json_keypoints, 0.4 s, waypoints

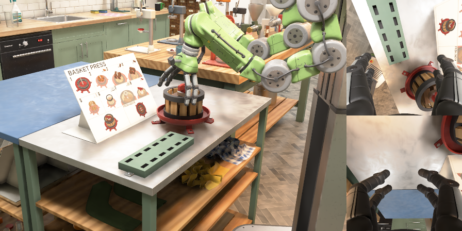R 446 -417 215, 24 -14 -96, 49 87 -1, 56, tips 18 -36 147, 18 36 146, -18 36 146, -18 -36 146. L 499 101 215, 27 -6 -96, 68 -70 23, 126, tips 18 74 146, 18 -74 146, -18 -74 147, -18 74 147. Base. Camera 456 1428 630, 4 -93 -36, -100 -5 2
{"right": {"points": [417.3, -399.4, 330.1, 426.9, -449.4, 215.0, 464.2, -383.6, 214.4], "thumb": [18.1, -35.8, 146.6], "index": [18.4, 35.9, 146.1], "middle": [-18.4, 35.7, 146.3], "ring": [-18.4, -35.5, 146.3]}, "left": {"points": [466.5, 108.1, 330.7, 548.3, 50.1, 232.3, 448.9, 151.7, 198.3], "thumb": [18.2, 74.3, 146.4], "index": [18.4, -74.1, 146.5], "middle": [-18.4, -74.2, 146.6], "ring": [-18.4, 73.8, 146.6]}, "base": [0.0, 0.0, 0.000]}

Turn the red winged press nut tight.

{"done": true}
